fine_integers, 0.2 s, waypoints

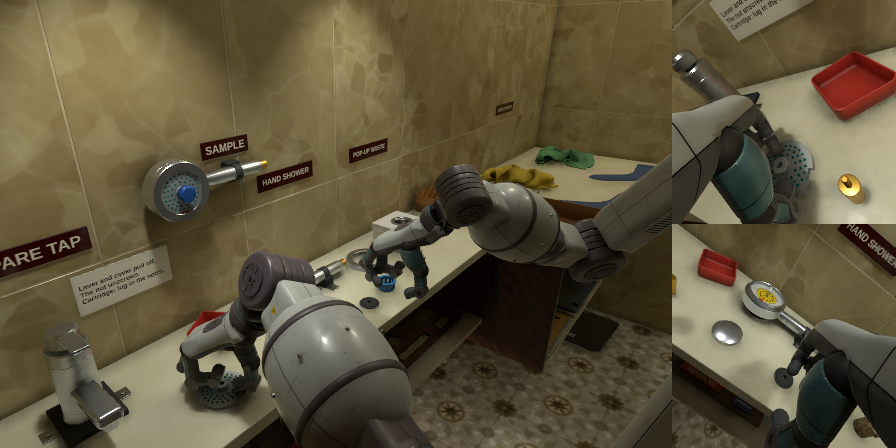R 602 61 867, 1 0 -100, 100 -1 1, 33, tips 24 22 137, 24 95 138, 9 55 92. L 728 408 808, -1 0 -100, -87 -50 1, 19, tips 24 -30 133, 25 -86 136, 8 -54 93. Camera 226 749 1348, 55 -73 -39, -80 -60 -2
60216,6078,86745,22308,22033,33,3263,2399,2169,13683,2376,9481,13823,866,5462,9243,72763,40801,80756,27134,-15707,-62,1910,2412,-3042,13340,2523,-8575,13561,834,-5410,9286

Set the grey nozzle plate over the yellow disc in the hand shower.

60113,6064,86702,22202,22134,38,3202,2391,2164,13683,2378,9480,13828,868,5435,9158,72823,40864,80426,27082,-15755,-119,1512,2412,-3442,13340,2532,-8251,13499,837,-5397,9141
